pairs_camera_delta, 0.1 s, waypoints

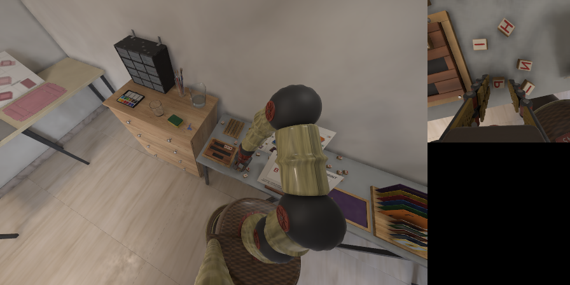R 172 171 967, 0 51 86, 80 52 -31, 38. Base. Camera 957, 0 -50 -86

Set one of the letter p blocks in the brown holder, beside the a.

position x=+0 y=+1 z=+2 rotation rx=+0.7 ry=+0.2 rz=+0.2 grip=-18 | base forward=+0 left=+0 turn_left=+0.0
